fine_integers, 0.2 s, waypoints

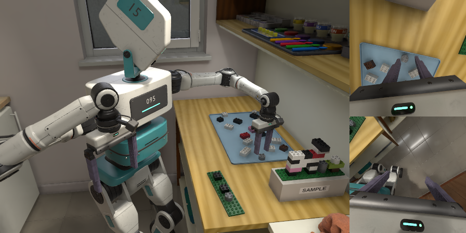R 278 -290 263, 0 0 -100, 0 -100 0, 128. L 466 400 63, -1 -1 -100, -40 -92 1, 50. Base. Camera 822 -655 775, -58 68 -45, 77 64 -2
27791,-29016,26263,31415,0,3,12800,46640,39978,6259,30672,-6441,-100,5019,0,0,0

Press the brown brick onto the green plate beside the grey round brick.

27777,-29072,26243,31417,-1,-1,12800,50732,51290,6160,31072,-4668,-46,5019,-1,1,-2
